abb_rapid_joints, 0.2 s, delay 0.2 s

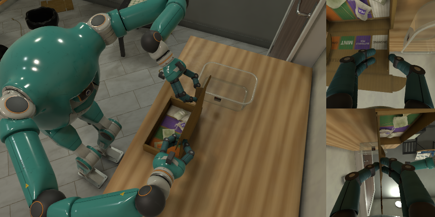R joints 94 55 -33 74 -51 76 33, 603 -61 139, -8 93 -36, -100 -8 1, 0, tips 0 -9 144, 12 6 144, -12 8 146. L joints 124 74 -67 129 -118 85 171, 562 127 141, 76 -8 -64, 10 99 0, 29, tips 0 27 145, 12 -19 146, -12 -20 147. Torso joints 334. Base. Camera 717 -402 818, -27 51 -82, 88 47 1
T_ROB_R: MoveAbsJ [94.2,55.1,-32.7,74.4,-51.1,75.8,32.9], vmax, fine, tool0;
T_ROB_R: g_MoveTo 0.0;
T_ROB_R: Set_thumb [0.0,-9.1,144.1];
T_ROB_R: Set_index [11.5,6.4,144.5];
T_ROB_R: Set_middle [-11.5,7.6,146.0];
T_ROB_L: MoveAbsJ [124.4,73.5,-67.2,129.2,-118.2,84.5,170.6], vmax, fine, tool0;
T_ROB_L: g_MoveTo 28.8;
T_ROB_L: Set_thumb [0.0,26.6,145.0];
T_ROB_L: Set_index [11.5,-19.1,146.4];
T_ROB_L: Set_middle [-11.5,-19.5,146.8];
Set_torso [334.3];
Set_base [0.0,0.0,0.0];

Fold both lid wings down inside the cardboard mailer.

T_ROB_R: Set_thumb [0.0,4.5,137.7];
T_ROB_R: Set_index [11.5,-3.7,140.1];
T_ROB_R: Set_middle [-11.5,-6.5,139.7];
T_ROB_L: MoveAbsJ [118.2,86.6,-63.7,129.8,-111.1,66.7,150.9], vmax, fine, tool0;
T_ROB_L: g_MoveTo 23.7;
T_ROB_L: Set_thumb [0.0,20.7,145.1];
T_ROB_L: Set_index [11.5,-19.6,146.4];
T_ROB_L: Set_middle [-11.5,-19.7,146.9];
Set_base [-0.1,-0.2,0.0];
